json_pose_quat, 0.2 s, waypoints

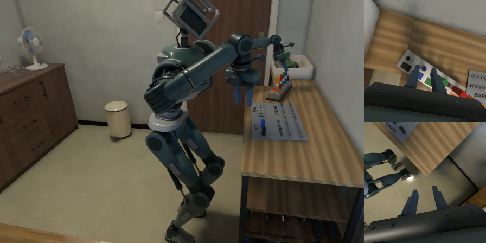R 369 -335 1112, 8 15 -98, 91 -42 1, 36. L 500 648 957, 42 6 -91, 13 -99 0, 28. Base. Camera 488 -1220 1486, -33 83 -45, 93 35 -5
{"right": {"position": [0.369, -0.335, 1.112], "rotation": [0.045, -0.839, -0.538, -0.074], "gripper": 0.036}, "left": {"position": [0.500, 0.648, 0.957], "rotation": [0.014, -0.974, -0.065, -0.216], "gripper": 0.028}, "base": [0.000, 0.000, 0.000]}

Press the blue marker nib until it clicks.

{"left": {"position": [0.500, 0.648, 0.934]}}
